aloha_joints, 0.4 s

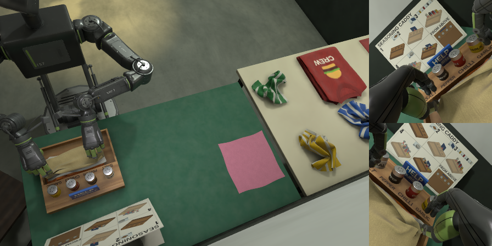R joints 89 42 -82 106 50 -71 60, 574 -132 102, 20 2 -98, 97 14 20, 22, tips 15 28 125, 23 65 126, 6 65 125, -10 41 66, -21 40 59. L joints 85 29 -77 103 44 -79 65, 570 54 104, 21 -3 -98, -97 13 -21, 17, tips 15 -31 124, 23 -62 126, 6 -63 125, -10 -40 66, -21 -39 59. Torso joints 279. Base. Camera 1033 140 1216, -36 27 -89, 39 91 11
[1.489, 0.511, -1.349, 1.798, 0.762, -1.387, 1.142, 0.17, 0.015, -0.031, 0.124, 0.023, -0.062, 0.126, 0.006, -0.063, 0.125, -0.010, -0.040, 0.066, -0.021, -0.039, 0.059, 1.549, 0.737, -1.426, 1.853, 0.868, -1.230, 1.050, 0.23, 0.015, 0.028, 0.125, 0.023, 0.065, 0.126, 0.006, 0.065, 0.125, -0.010, 0.041, 0.066, -0.021, 0.040, 0.059, 0.279, 0.000, 0.000, 0.000]

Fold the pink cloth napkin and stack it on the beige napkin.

[1.505, 0.511, -1.336, 1.792, 0.794, -1.403, 1.126, 0.31, 0.015, -0.024, 0.124, 0.023, -0.069, 0.126, 0.006, -0.070, 0.125, -0.010, -0.041, 0.066, -0.021, -0.039, 0.059, 1.565, 0.734, -1.415, 1.846, 0.903, -1.248, 1.034, 0.31, 0.015, 0.024, 0.125, 0.023, 0.069, 0.126, 0.006, 0.069, 0.125, -0.010, 0.041, 0.066, -0.021, 0.040, 0.058, 0.279, 0.000, 0.000, 0.000]
